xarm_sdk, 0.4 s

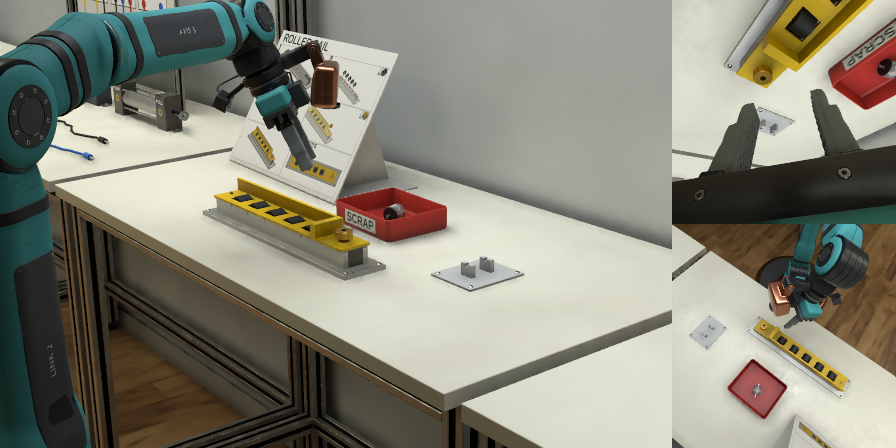R 610 -102 168, 15 -38 -91, 93 36 0, 46. Camera -916 -833 602, 87 39 -31, 40 -92 -3
arm.set_servo_cartesian([610.2, -102.0, 167.6, -179.9, 24.0, 111.2])
arm.set_gripper_position(359)

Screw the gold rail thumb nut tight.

arm.set_servo_cartesian([619.8, -63.1, 193.9, -180.3, 36.1, 161.2])
